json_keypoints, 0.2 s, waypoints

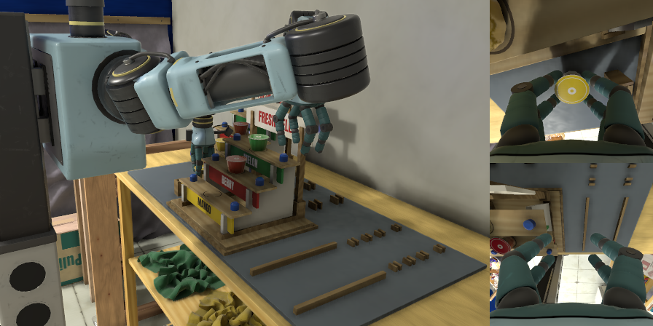R 404 -209 240, 0 0 -100, -1 -100 0, 54, tips 19 -36 131, 19 35 131, -19 35 131, -19 -35 131. L 417 240 44, 0 1 -100, -27 -96 0, 25, tips 18 21 131, 19 -20 131, -19 -20 131, -19 22 131. Base. Camera -164 -862 477, 53 79 -31, 84 -55 3
{"right": {"points": [403.7, -209.0, 360.4, 404.2, -171.8, 240.4, 403.7, -246.3, 240.4], "thumb": [19.1, -35.5, 130.5], "index": [18.6, 35.1, 131.0], "middle": [-18.6, 35.4, 130.6], "ring": [-18.6, -35.3, 130.6]}, "left": {"points": [417.3, 239.1, 164.0, 410.8, 218.0, 43.9, 423.1, 261.6, 44.1], "thumb": [18.3, 21.5, 130.6], "index": [18.6, -20.0, 130.8], "middle": [-18.6, -19.7, 130.8], "ring": [-18.6, 21.8, 130.8]}, "base": [0.0, 0.0, 0.000]}

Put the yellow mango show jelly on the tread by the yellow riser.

{"right": {"points": [403.4, -209.2, 360.3, 404.0, -171.6, 240.3, 403.5, -246.9, 240.3], "thumb": [19.1, -35.7, 130.5], "index": [18.6, 36.3, 131.0], "middle": [-18.6, 36.0, 130.6], "ring": [-18.6, -35.9, 130.6]}, "left": {"points": [412.7, 235.1, 205.4, 408.3, 220.9, 85.4, 416.1, 250.7, 85.5], "thumb": [18.3, 16.8, 129.5], "index": [18.6, -13.0, 128.8], "middle": [-18.6, -12.7, 128.8], "ring": [-18.6, 13.5, 128.8]}, "base": [0.1, 0.0, 0.000]}
